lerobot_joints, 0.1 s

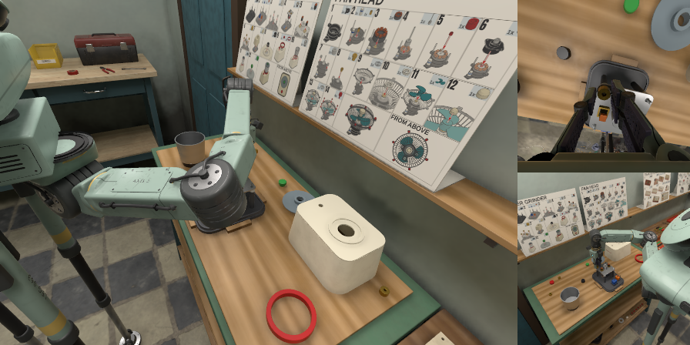R joints 52 102 -75 113 -73 99 50, 656 48 138, 0 0 -100, 23 -97 0, 25. Torso joints 619. Base. Camera 365 -591 615, 40 71 -58, 88 -47 3
{"j1.pos": 51.9, "j2.pos": 101.8, "j3.pos": -75.3, "j4.pos": 112.5, "j5.pos": -73.1, "j6.pos": 98.7, "j7.pos": 50.0, "grip.pos": 20, "t1.pos": 618.7, "forward.pos": 0.0, "left.pos": 0.0, "turn_left.pos": 0.0}

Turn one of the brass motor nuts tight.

{"j1.pos": 51.9, "j2.pos": 101.8, "j3.pos": -75.4, "j4.pos": 112.7, "j5.pos": -73.2, "j6.pos": 98.7, "j7.pos": 19.2, "grip.pos": 20, "t1.pos": 619.2, "forward.pos": 0.0, "left.pos": -0.1, "turn_left.pos": 0.0}
